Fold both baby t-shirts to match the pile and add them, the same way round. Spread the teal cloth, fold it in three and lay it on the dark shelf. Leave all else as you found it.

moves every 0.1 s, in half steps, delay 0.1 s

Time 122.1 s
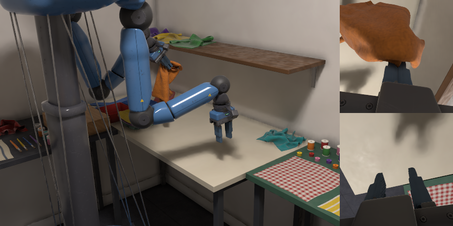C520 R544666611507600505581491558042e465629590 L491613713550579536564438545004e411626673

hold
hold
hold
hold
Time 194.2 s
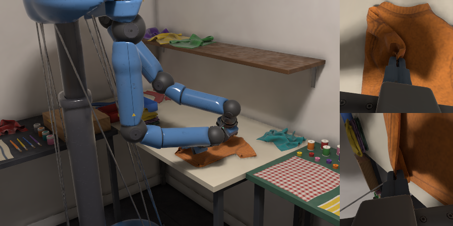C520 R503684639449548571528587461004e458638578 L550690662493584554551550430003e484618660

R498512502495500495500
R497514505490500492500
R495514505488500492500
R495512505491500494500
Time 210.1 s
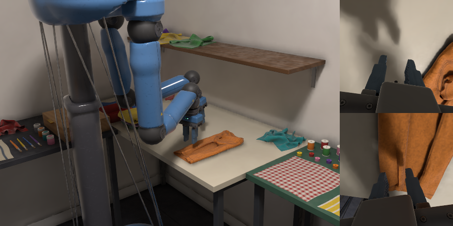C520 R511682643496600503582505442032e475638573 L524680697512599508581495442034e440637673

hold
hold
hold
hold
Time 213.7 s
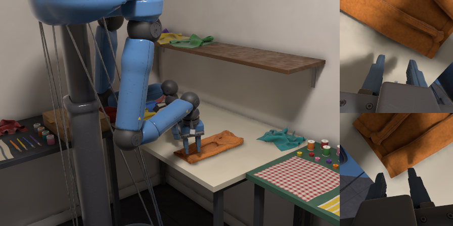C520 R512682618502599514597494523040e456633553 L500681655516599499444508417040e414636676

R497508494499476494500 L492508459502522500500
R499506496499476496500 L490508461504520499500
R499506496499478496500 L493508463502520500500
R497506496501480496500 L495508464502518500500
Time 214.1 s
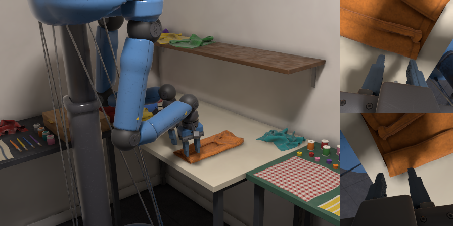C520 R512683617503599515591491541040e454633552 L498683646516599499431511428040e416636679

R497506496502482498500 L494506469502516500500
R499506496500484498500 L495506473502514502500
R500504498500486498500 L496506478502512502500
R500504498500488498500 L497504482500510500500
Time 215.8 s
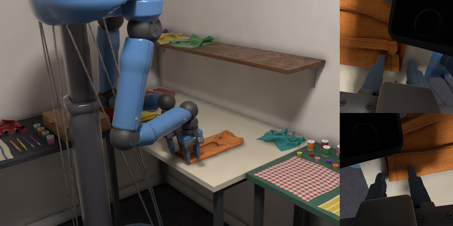C520 R511691617504599515581488557040e453632551 L497691637516599499421512440040e419636679

R500510500 L500510502
hold
R500506500
hold
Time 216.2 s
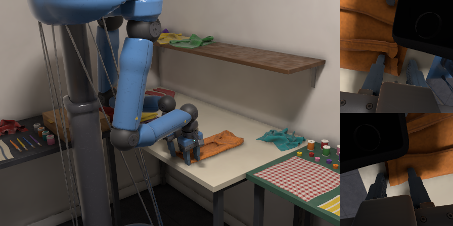C520 R511693617504599515581488557039e454632551 L497693637516599498421512440039e419636679

hold
R507506505502500500483 L507508505502500500482
R512506508 L512508510
R512506508
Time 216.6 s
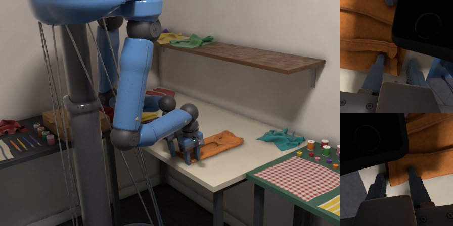C520 R512693617504599515581488557041e454633552 L497693637515599498420511441041e420636679

hold
L509506506
hold
R505504503502500500497
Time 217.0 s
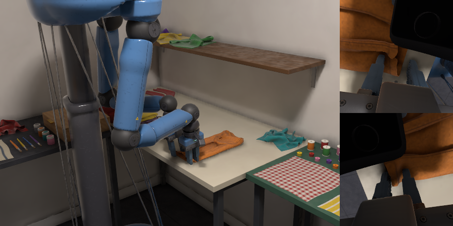C520 R513693618504599515581488557023e454633552 L498693638514599499420511440034e420637678

hold
hold
L502506502500500498500
hold
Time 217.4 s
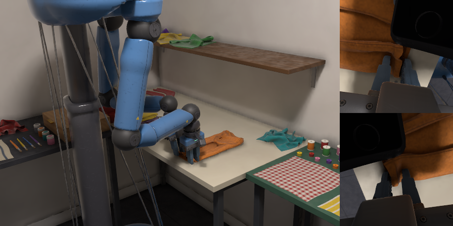C520 R513693618503599515582488557021e455633553 L499693638515599499421512441022e420637678

hold
hold
R507504507500498498490 L507506505500500500490
R512504510500498498490 L512506510500500500490
R512504508502500500490 L512506508500500500490
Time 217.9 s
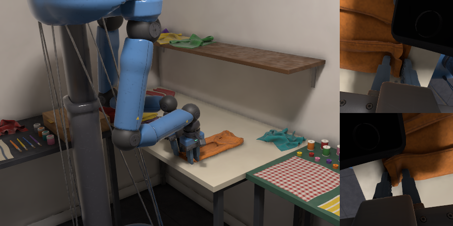C520 R513693618503599515581489557022e455633553 L499693638516599499420512440023e420637678

R507504505502500500493 L507506505502500498490
R502504502500500500494 L500506502500500500493
R500504500500500500494 L498506502500500500494
R500504500 L498506502500500500494
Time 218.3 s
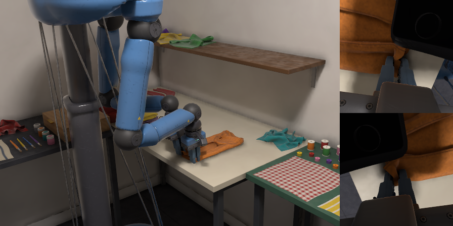C520 R515693619504599515581488557008e456634554 L500693639516599499421512440013e420637678

hold
L498506500500500502500
hold
hold
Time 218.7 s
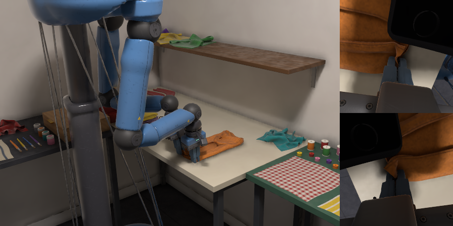C520 R515693619504599516581488557006e456634554 L500693639517599499421513440006e420637678

hold
R502494502500500500500 L503496504
R505484503502500498500 L505486505502500500500
R510470508502500498490 L510472508504500497500
R514460511502500498500 L512460512503500495500
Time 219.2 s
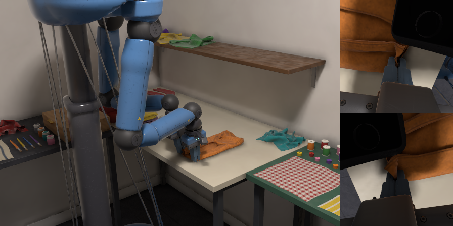C520 R515692620505599516581487557005e456634554 L501692640517599499421513441005e420637678

R517456513503500495500 L515456513503500495500
R519458513503500495500 L519458515
R521460516503500495500 L523460516504498497500
R526462519503500495500 L526462517503498495500
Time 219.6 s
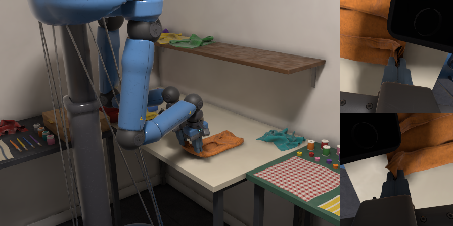C520 R519682622508598518581483557004e458635556 L504682643520598501421517441005e422637677

R529464521 L529462521503500495500
R533462524504502497500 L531462525503500495500
R536464528503502495500 L534466528504500497500
R536470528503500495500 L536470528504500497500
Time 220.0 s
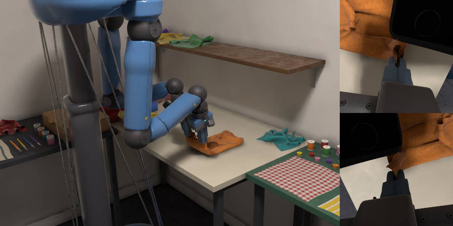C520 R525674627510597521581480556004e463636562 L511674647523597504422521441005e426637674

R538478527503500495500 L540476527503498495500
R540486529 L540486529
R541492531 L539494531
R541498531 L541498531
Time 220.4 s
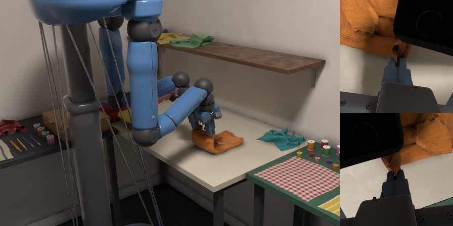C520 R534669633513597522580476555004e471637569 L519669654525597506423523441005e432638672

R541500531498500500500 L543500530498502502500
R543500532498500502500 L543500532
R543500532498500502500 L543498532498500502500
R543500530498500502500 L541500531
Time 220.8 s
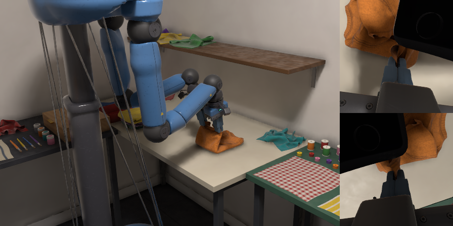C520 R542668640513597521580477555004e480637578 L528668660524597505422522441005e440637670

R543504530497500505500 L541506531497500505500
R541512531495500507500 L541514531495500507500
R538522529494498509500 L541522531494502509500
R538528529490498512500 L538528529490502512500
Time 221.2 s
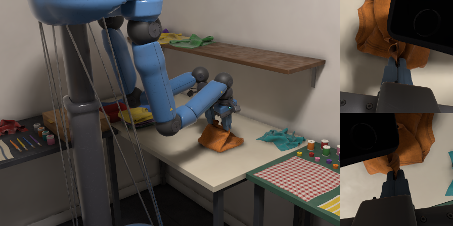C520 R553670647508598518581483556004e491635586 L538670668520598502421517441005e450636671

R536530526490498512500 L534528526491502514500
R531528523491498514500 L529528523491502514500
R526526519489498514500 L526526519489502514500
R524522518487498515500 L524524518489502516500
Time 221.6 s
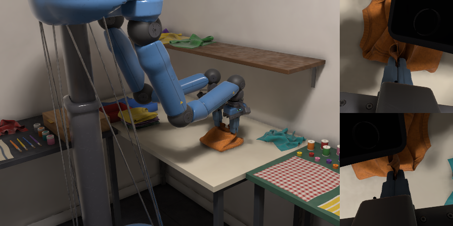C520 R561677653497599511581496558004e502630596 L546677674509599494419504441005e462633673

R521522516487498517500 L521522516487502519500
R519522515487498519500 L519522515485502519500
R517522513487498519500 L517520513487502517500
R514518509487498517500 L514518511489502514500
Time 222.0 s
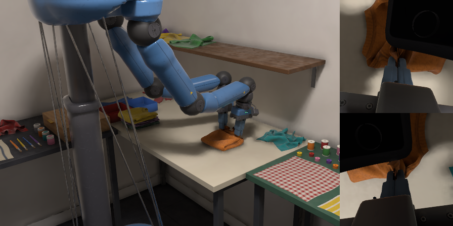C520 R566682657484599501579513559004e514622605 L551682677495599484419487443005e475627677

R509512506490498512500 L510512508490502512500
R505506505493500507500 L505506505494500509500
L500502502
R500500500
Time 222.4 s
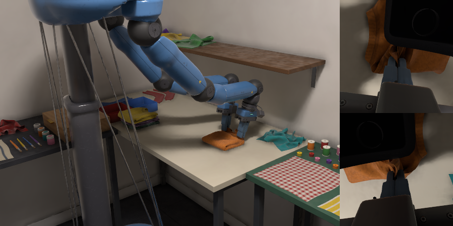C520 R569685659474596493577525559004e524612613 L554685679485596477420474445005e484621680

hold
hold
R500498500500498502528 L502500500500500500527
R502498502 L504498501
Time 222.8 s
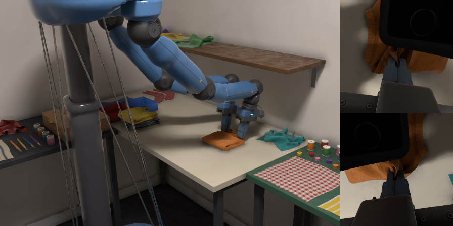C520 R569685659474596493577525559004e524612613 L554685679485596477420474445005e484621680

R505498505502500498500 L507496503502500498500
R505498507 L509498504503500495500
R507500507503502495500 L509500504503500495500
R512500508505502493500 L512500508505500495500
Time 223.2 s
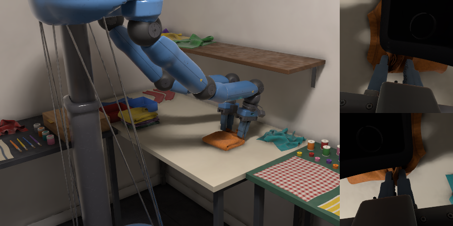C520 R570685660474596494577524559016e524611614 L555685680486597478420476445032e484621680

R512504508505500493500 L514504509507500493500
R514506511506500491500 L516506511506498491500
R519506515508502488500 L517506513508498488500
R521504516510502488500 L519504515509498486500
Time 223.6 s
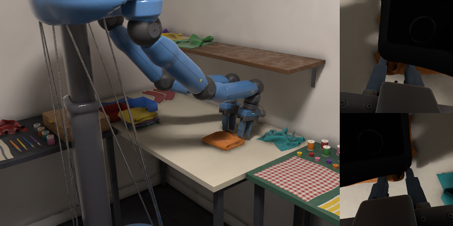C520 R572686662480598498578517560032e524611613 L558686682492598482419483444032e484621680

R524502518509502486500 L524504518509498486500
R528504519509502486500 L529504521509498486500
R527502521511502486500 L529502521509498486500
R522500518511502486500 L522500518511498486500
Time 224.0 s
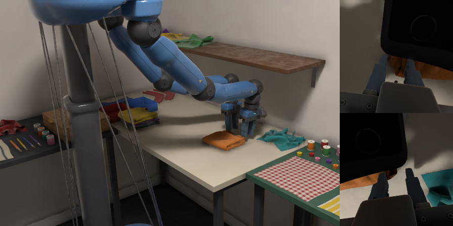C520 R578687666490599505581505559032e524612613 L564687686503599489419495442032e484621680

R512494510509502486500 L512494508511498486500
R502486502509502486500 L502486502510498488500
R498476498510502488500 L498476500508498488500
R498472498508500490500 L498472498508498488500
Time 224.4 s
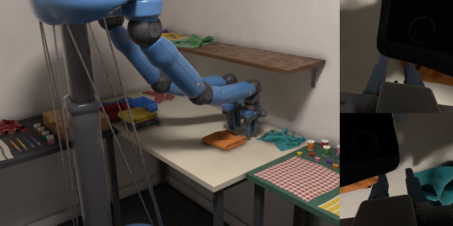C520 R581686669501599513581491558032e520616610 L567686688513599497420508441032e480623679

R500476500507500493500 L500476498506500491500
R500484500505502495500 L500484500505500495500
L500492500
R500498500500500498500 L500498500
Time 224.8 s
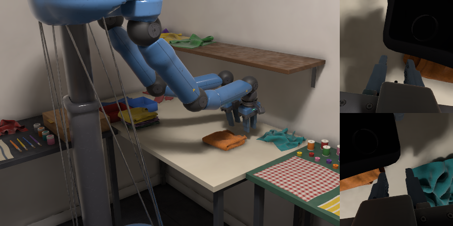C520 R581680668507598518581483556032e515621606 L567680688520598502421517441032e476626677

hold
R500500500
R500498498 L498498498500500498514
R497496486502500500500 L493496493502500498500
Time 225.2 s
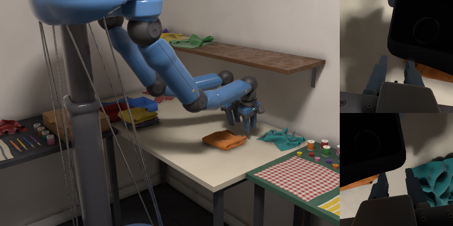C520 R581680668508598518581483556032e515621606 L567680688520598502421517441032e476626677

R493492473502500498500 L485492487504500499500
R487488454503500495500 L477486478506500499500
R484484438505500495500 L468484472507500497500
R480484430505500495500 L465486466507500497500
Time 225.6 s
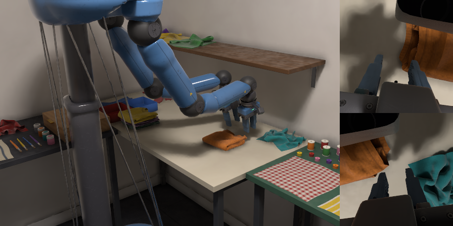C520 R580679663510597520580480556032e511625601 L564679686521598505422520441046e472628675

R478486431503500495500 L467492466506498497500
R475492432499502496500 L469498467504498499500
R470496430495500497500 L469502467503500504500
R466498427494500499500 L470504463
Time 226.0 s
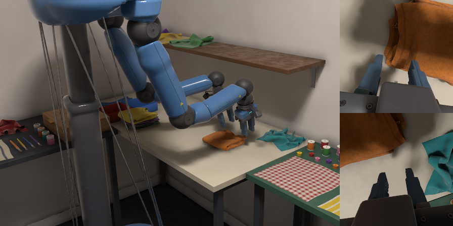C520 R575676649513597522580476555032e501632590 L557677679523597509423524441046e463632672

R462498420494500499500 L470506461501500504500
R457496417494500499500 L467506457501500506500
R453496415496500499500 L469506455501500506500
R453498415496500499500 L471508455501500504500
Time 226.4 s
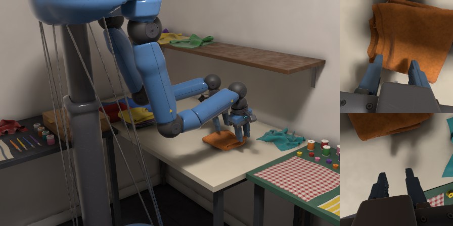C520 R566675629515597518580477556032e489636581 L549678669520597510422522442046e459634669

R453498417494500499500 L471510457501500504500
R457498423494500499500 L474508460
R460498430496500499500 L476508462500500502500
R464500440496500499500 L479508467501500504500
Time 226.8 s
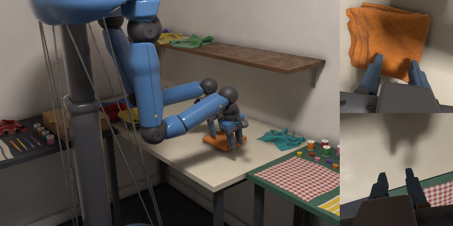C520 R555674611516598515579478557032e475638573 L543680660518598511421521442046e455635667

R470500449 L485506474
R481500465 L490504482
R488500480498500500500 L493502487
R494500491
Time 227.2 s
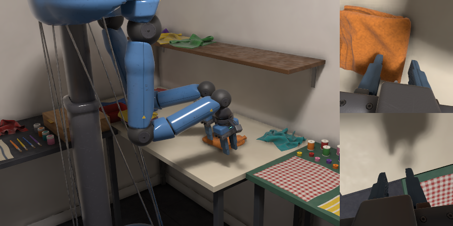C520 R549674600517598513579479557032e465637570 L539681654516598512421520442046e453635666

hold
hold
L500512502
L502524502
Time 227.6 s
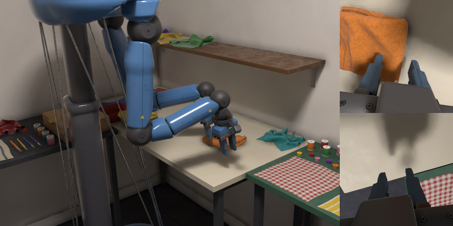C520 R548674599517598513579479557032e464637569 L539681653516598512421520442046e453635666

L504536501498498500500
L507542503498496500500
L507536503500496500500
L504526501
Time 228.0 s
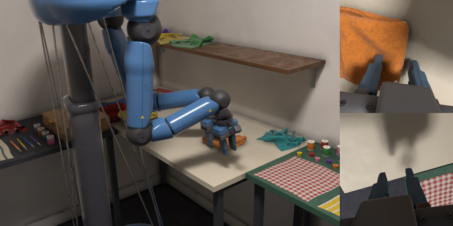C520 R548674599517598512579479557032e464637570 L540689653515598511422519441046e453635666

L502514500500498498500
L500504500
L500502500500500500500
hold
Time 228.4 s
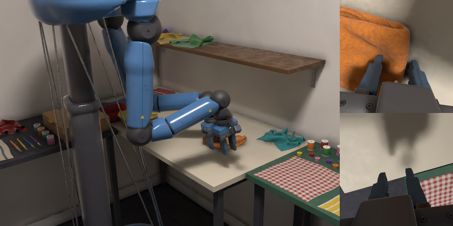C520 R548674599517598512579479557032e464637570 L540692654516598511423519439046e454635666

hold
hold
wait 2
L507502505508500488480
L514500509514500479500
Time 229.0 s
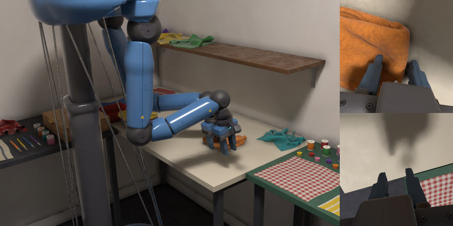C520 R548674599517598512579479557032e464637570 L540692654515598511423519440046e454635666

L514502511511500484500
L510506508
hold
R502500500
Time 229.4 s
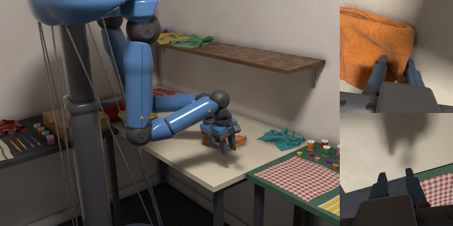C520 R548674598517598513579479557032e464637569 L542692655525595518425531441033e451635666

L500502500500500500497
hold
hold
hold
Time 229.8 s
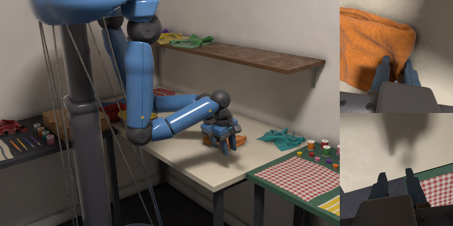C520 R548674599517598513579479557032e464637570 L543692655525595518425531441024e451635666

L507504505509500486490
L512504510518500476490
L507502507511500484492
L505504503503500493493
